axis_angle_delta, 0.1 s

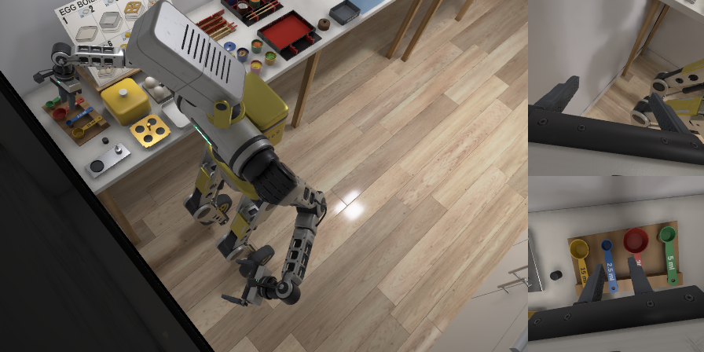R 319 -599 862, 30 6 -95, 19 -98 0, 37. L 227 287 804, 41 -71 -57, -87 -50 0, 110. Base. Camera 406 487 2070, -35 -30 -89, -77 64 9

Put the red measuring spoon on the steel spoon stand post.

right position: -0.3 -3.2 -1.6; rotation: -0.14 0.14 -0.98 2.5
base: 0.0 0.0 0.0
